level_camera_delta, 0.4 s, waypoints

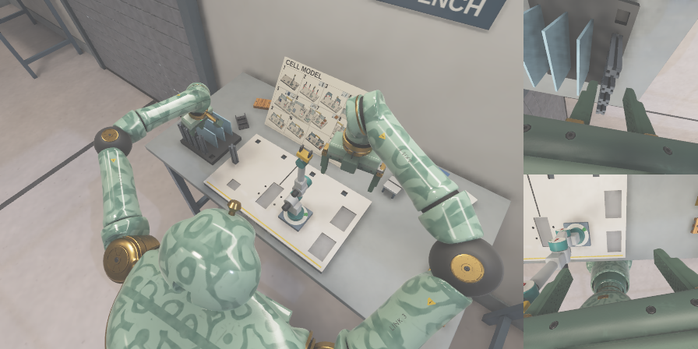R 173 591 396, 0 100 0, 87 0 -49, 110. L -303 775 767, -29 93 24, -64 -1 -76, 36. Base. Camera 909, -6 82 57, 100 7 0

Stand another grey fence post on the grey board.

R500500500 L502570498500498499500 B500500500
